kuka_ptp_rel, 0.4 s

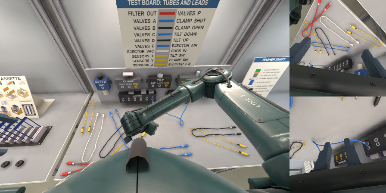R joints 84 7 -110 115 58 -106 150, 366 -48 140, 46 -37 -81, 62 79 -1, 28. L joints 93 117 -84 122 112 -85 -56, 267 437 283, 19 -33 -92, 88 47 2, 110. Torso joints 500. Base. Head -3 45. Camera 111 -4 591, 71 -4 -71, -5 -100 0

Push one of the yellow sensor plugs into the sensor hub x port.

R: PTP_REL {A1 -7.66, A2 -9.86, A3 -6.60, A4 -14.27, A5 -4.57, A6 5.56, A7 1.69}
L: PTP_REL {A1 0.01, A2 -0.03, A3 0.04, A4 -0.06, A5 0.03, A6 -0.06, A7 -0.01}
